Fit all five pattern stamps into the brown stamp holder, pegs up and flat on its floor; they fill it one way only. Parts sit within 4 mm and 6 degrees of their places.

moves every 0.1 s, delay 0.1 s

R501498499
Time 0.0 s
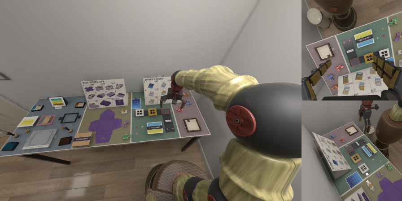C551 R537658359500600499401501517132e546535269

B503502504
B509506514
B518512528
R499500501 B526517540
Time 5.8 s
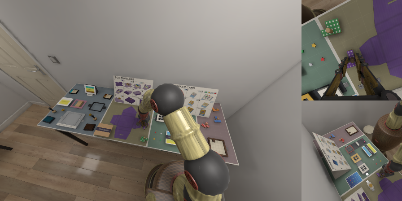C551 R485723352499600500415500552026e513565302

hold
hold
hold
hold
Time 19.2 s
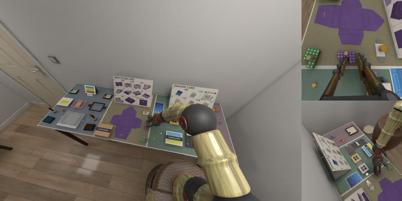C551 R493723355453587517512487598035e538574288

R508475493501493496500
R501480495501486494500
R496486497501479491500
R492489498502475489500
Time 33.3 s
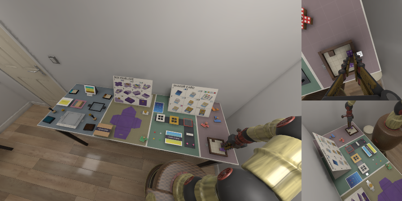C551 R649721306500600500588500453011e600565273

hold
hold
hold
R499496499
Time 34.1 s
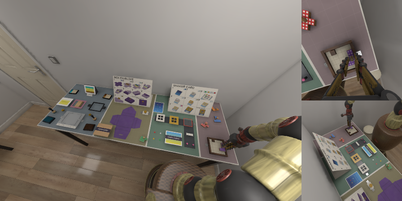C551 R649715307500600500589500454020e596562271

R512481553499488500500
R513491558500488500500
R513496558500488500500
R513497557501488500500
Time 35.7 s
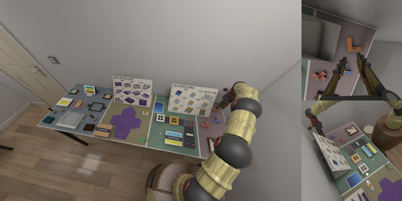C551 R669709395499600499598501518036e609602317

R501510507
R500503501501499500500
hold
R499498498
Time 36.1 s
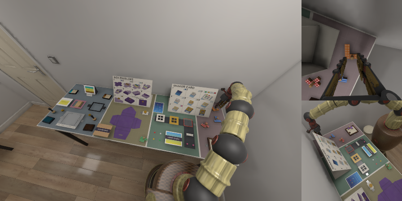C551 R671714400500600500597500523036e610609320

R499500498500500499490
R500509497
R500519495
R500522495
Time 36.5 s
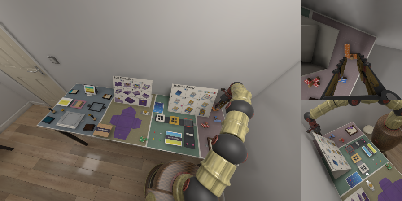C551 R671715400500600500597500523036e611610321

R499516497
R499507499
hold
hold
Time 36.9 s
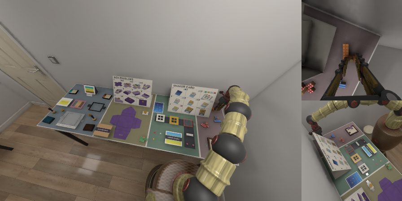C551 R671723399500600500597500523026e611614321

R498497499501500500474
hold
R499498498500500500500
hold
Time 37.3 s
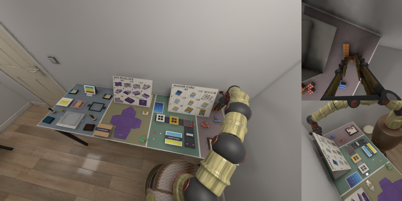C551 R671723399500600500597500523026e611614321

hold
hold
hold
hold
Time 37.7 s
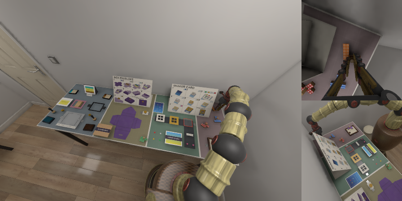C551 R671723399500600500597500523012e611614321

R498496499
R498488499
R499477499
R499465499
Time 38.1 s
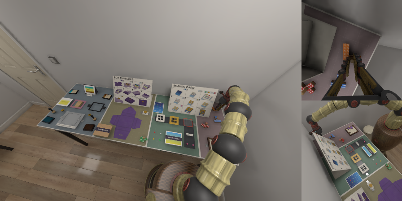C551 R671722399500600500597500523011e611613320

R498461498
R498472498
hold
hold
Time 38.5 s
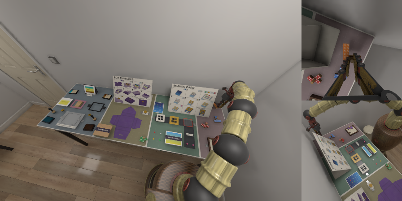C551 R671709399500600500597500523011e610605319

hold
R495487486500502500500
R490476470500503500500
R486474455501504500500
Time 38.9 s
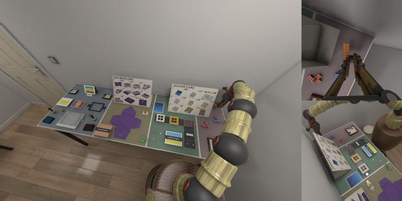C551 R670707395500600500598500522011e608597314

R483484446500504500500
R481494441499505500500
R482498440499505500500
R481499438499505501500
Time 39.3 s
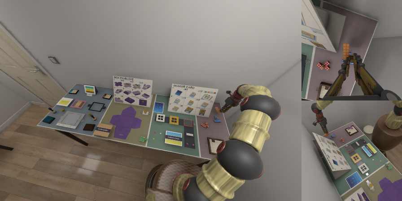C551 R665701378501600501599499516011e605582305

R481498437499505501500
R480498437499505501500
R480499437498505500500
R481499437498505500500
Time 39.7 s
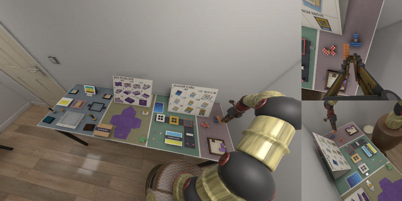C551 R658701352500600501600500509011e599568290

R481498437499505500500
R481499437499506501500
R481499437499506501500
R481502438499505500500
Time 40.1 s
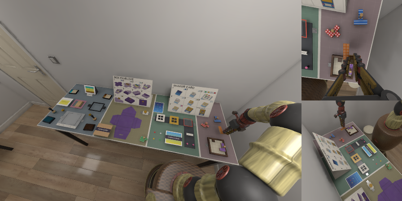C551 R650701326501600501600499501011e593558276

R482505439499505500500
R484513448499504500500
R488520460499504501500
R493526476
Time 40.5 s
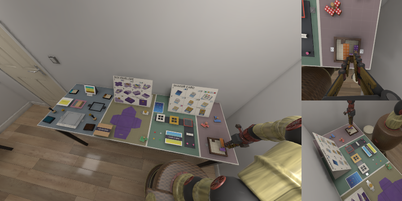C551 R644704302501600501600500494011e589553265

R498526491499501500500
R499520499
R499510500
R498502499
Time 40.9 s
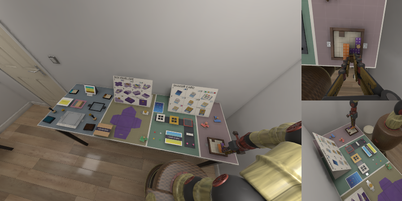C551 R642716296500600500600500492011e593558266

R498499498
hold
hold
hold
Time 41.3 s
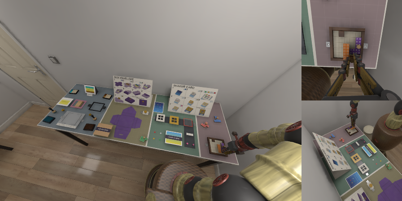C551 R642716296500600500600500492011e594558266

R499499499
hold
R498499499
R499499500
R499500500
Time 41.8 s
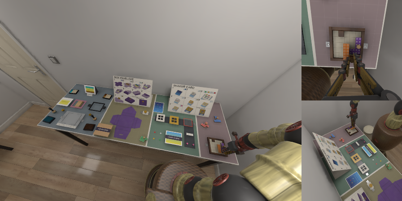C551 R642716296500600500600500492011e594559266

R499500500
R499500500
R499501499
R499501499
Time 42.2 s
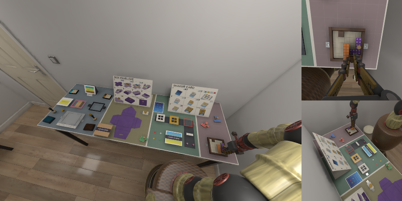C551 R642717296500600500600500492011e594559267

R499501499
R499502500
R499503499
R499503499
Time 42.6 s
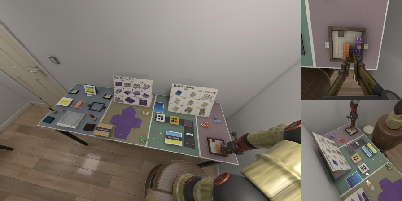C551 R642719296500600500600500492011e595560267

R499502499
R499502499
R499501499
R499500499
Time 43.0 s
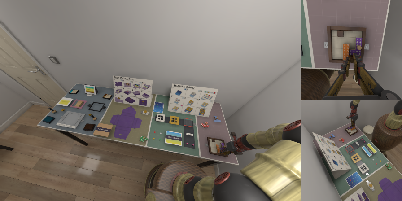C551 R642720296500600500600500492011e596561268

R499500500
R499500500
R499498499
hold
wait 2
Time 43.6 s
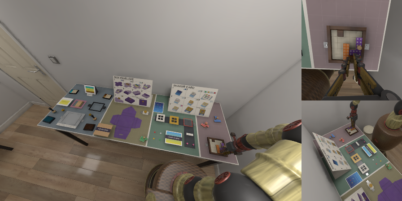C551 R642721296500600500600500492011e596561268

hold
hold
R499498500500500500510
R499499500500500500508
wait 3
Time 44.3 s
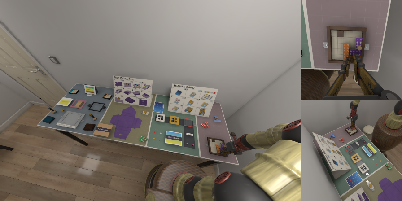C551 R642721296500600500600500492011e596561268

hold
R499497499500500499518
R499486501
R500472505500499500500
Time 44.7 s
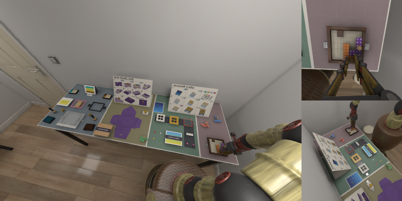C551 R642721296500600500600500492019e596561268

R505470522
R510479542500498500500
R515490556500497500500
R517496560500496501500
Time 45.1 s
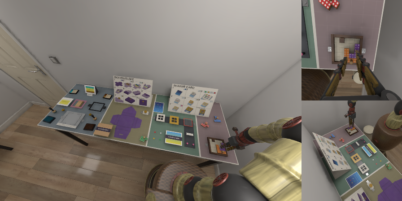C551 R644711306501600500600499494035e593558271

R516498559500496501500
R515497558501497500500
R514497557502497499500
R515497557502497499500
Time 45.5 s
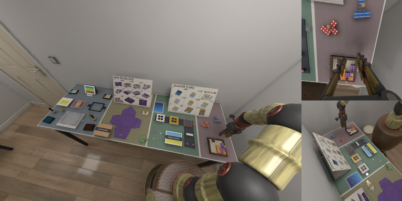C551 R651710333500600499600500499036e598566285

R515498558501496500500
R515499558501496500500
R514501553501497500500
R513501547501498499500
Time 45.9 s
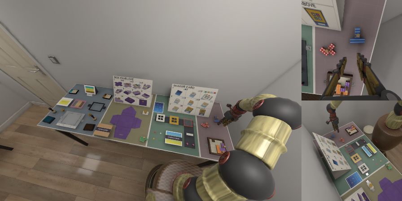C551 R657710354500600499600500504036e602574296

R510504537501498499500
R507506528501498499500
R504505516
R501501506
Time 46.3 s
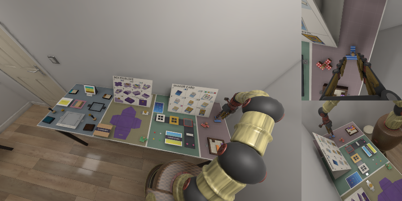C551 R662713371500600499600500507036e605584305

hold
R498498498501500500500
hold
R499499499501500500490
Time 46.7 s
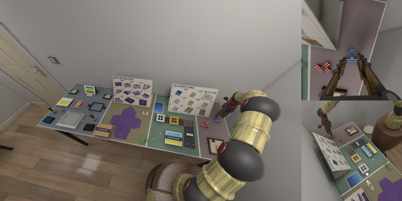C551 R662714373500600500600500507036e605585306

R500506498
R500517496500500500500
R499522496
R499519498
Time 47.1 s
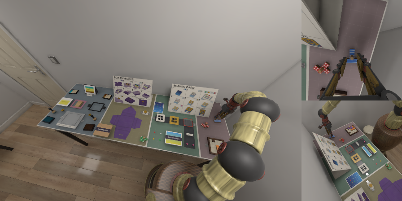C551 R663719372500600500600500507031e607588307

R499510499
hold
hold
R499497499500500500474
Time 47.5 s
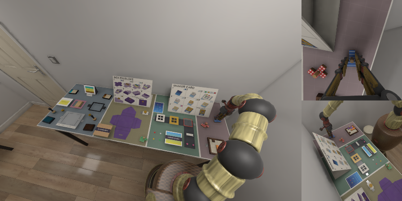C551 R662723372500600500600500507026e607590307

hold
hold
hold
hold
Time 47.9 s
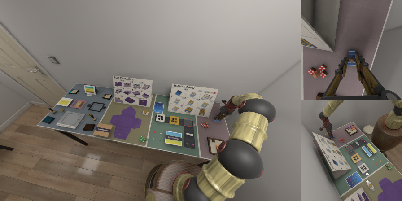C551 R663723372500600500600500507026e608590307

R498498499
hold
hold
hold
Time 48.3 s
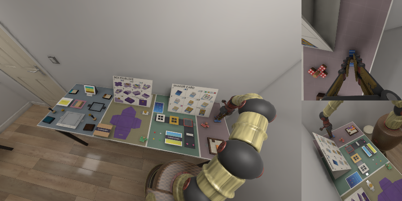C551 R662723372500600500600500507012e608590307

R499491499
R499482499
R499469499
R498460499
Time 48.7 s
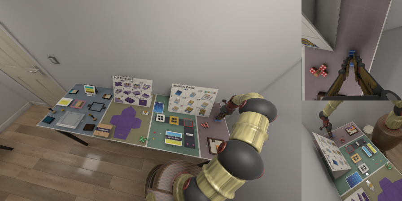C551 R662720372500600500600500507011e607588306

R499467499
R499484499
R499498499
hold
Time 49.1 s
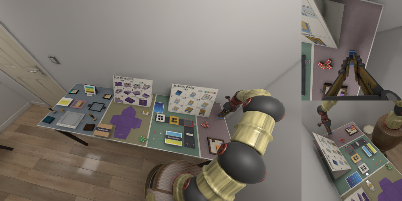C551 R663709372500600500600500507011e605582305

hold
hold
R498497498
R498497498
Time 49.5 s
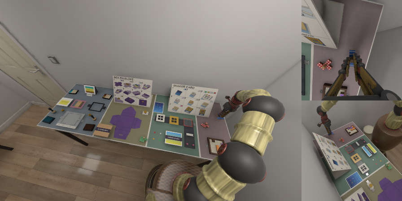C551 R662709372500600500600500507011e605582304

hold
hold
R496494489500484499500
R492490478500467499500
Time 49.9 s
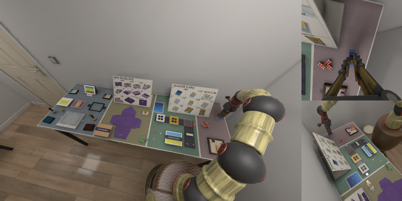C551 R662709372500600500600500507011e605582304

R490489471501459500500
R489493469500459500500
R490497469499459500500
R491498471499458500500
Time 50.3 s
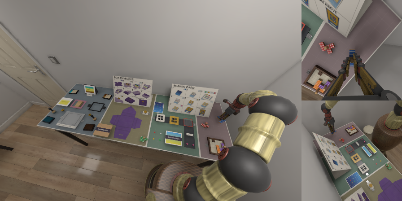C551 R659706362500600501583499556011e602574297

R491498471499458500500
R490497470499459500500
R489498469499459500500
R490497470500459499500
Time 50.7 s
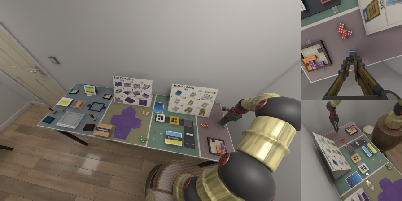C551 R656706349500600500537500593011e599568291

R490499470500459500500
R490498471499458500500
R490499470499458500500
R490499470499459499500
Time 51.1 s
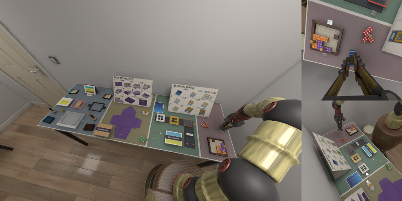C551 R652706338500600501478499597011e597564285

R490499470499459499500
R490499470499458500500
R490500470499458500500
R491501471500459500500
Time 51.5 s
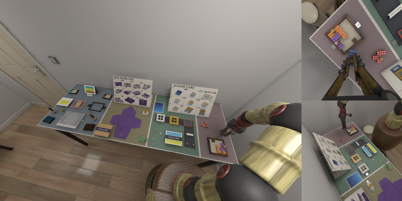C551 R649706325500600500427500568011e595560278

R490504472500459500500
R491508474499461500500
R494515483499475499500
R497521493500490499500
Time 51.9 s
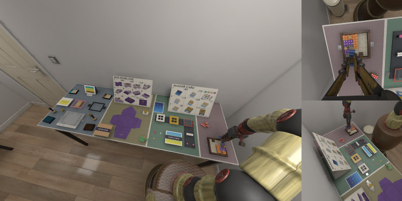C551 R645709314499600500401499516011e593558273

R498518499500498500500
R499509500
hold
R499499498
